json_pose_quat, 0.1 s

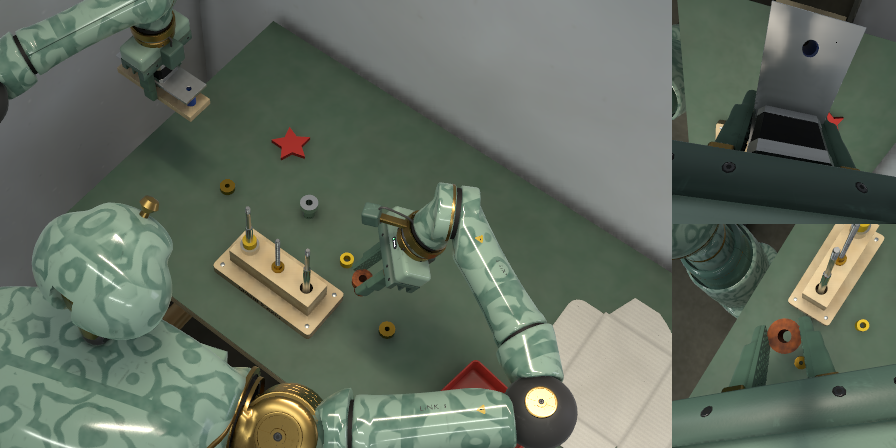R 386 -262 218, -21 50 -84, 92 40 1, 29. L 613 151 235, 0 0 -100, 94 -33 0, 48. Base. Camera -310 -382 1578, 49 12 -86, 31 -95 4
{"right": {"position": [0.386, -0.262, 0.218], "rotation": [0.232, -0.523, -0.805, -0.160], "gripper": 0.029}, "left": {"position": [0.613, 0.151, 0.235], "rotation": [0.003, 0.816, 0.578, 0.000], "gripper": 0.048}, "base": [0.000, 0.000, 0.000]}

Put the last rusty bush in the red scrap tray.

{"right": {"position": [0.370, -0.318, 0.186], "rotation": [0.229, -0.538, -0.796, -0.159], "gripper": 0.000}, "left": {"position": [0.612, 0.152, 0.237], "gripper": 0.038}}
